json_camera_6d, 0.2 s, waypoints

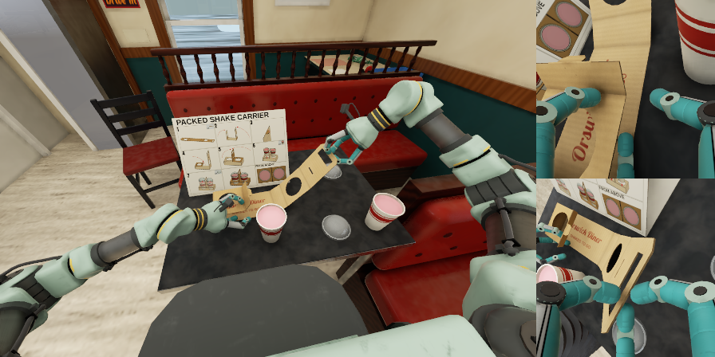R 203 -78 590, -60 50 63, 80 30 52, 12, tips 0 -14 132, 12 7 132, -13 7 133. L -96 121 621, 61 5 79, 70 44 -57, 57, tips 0 36 146, 32 -18 146, -32 -18 147. Base. Camera 565, 0 -71 -71
{"right": {"position": [0.203, -0.078, 0.590], "rotation": [-0.072, -0.816, 0.573, 0.799, 0.296, 0.523], "gripper": 0.012, "thumb": [0.000, -0.014, 0.132], "index": [0.012, 0.007, 0.132], "middle": [-0.013, 0.007, 0.133]}, "left": {"position": [-0.096, 0.121, 0.621], "rotation": [0.383, -0.894, -0.232, 0.695, 0.444, -0.565], "gripper": 0.057, "thumb": [0.000, 0.036, 0.146], "index": [0.032, -0.018, 0.146], "middle": [-0.032, -0.018, 0.147]}, "base": [0.000, 0.000, 0.000]}

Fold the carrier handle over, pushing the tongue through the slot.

{"right": {"position": [0.200, -0.081, 0.594], "rotation": [-0.010, -0.870, 0.493, 0.776, 0.304, 0.552], "gripper": 0.013, "thumb": [0.000, -0.014, 0.132], "index": [0.012, 0.007, 0.132], "middle": [-0.012, 0.007, 0.133]}, "left": {"position": [-0.096, 0.126, 0.624], "rotation": [0.372, -0.900, -0.226, 0.697, 0.431, -0.573], "gripper": 0.066, "thumb": [0.000, 0.037, 0.146], "index": [0.032, -0.018, 0.147], "middle": [-0.045, -0.022, 0.147]}, "base": [0.000, 0.000, 0.000]}
